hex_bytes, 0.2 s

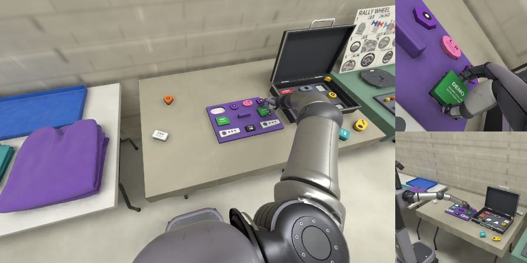R 367 633 541, -1 100 0, -26 0 97, 49, tips 14 8 105, 20 69 106, 5 69 105, -9 36 47. Base. Head -14 57. Camera 663, 0 84 54, 100 0 0

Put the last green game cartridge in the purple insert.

800800800800800800940800800800800800800800800800800800800800800800800800
